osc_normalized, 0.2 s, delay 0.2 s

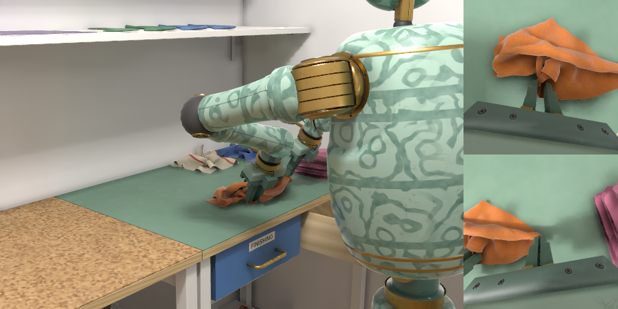R 551 -162 852, 50 8 -86, 19 -98 1, 2. L 516 13 817, 49 -6 -87, -11 -99 0, 15. Base. Camera -603 995 1312, 75 -61 -24, -63 -78 0

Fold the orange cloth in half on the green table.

[0.000, 0.000, 0.000, 0.000, 0.000, 0.000, 1.00, 0.001, 0.007, 0.004, 0.010, -0.005, 0.001, 0.91, 0.000, 0.000, 0.000]
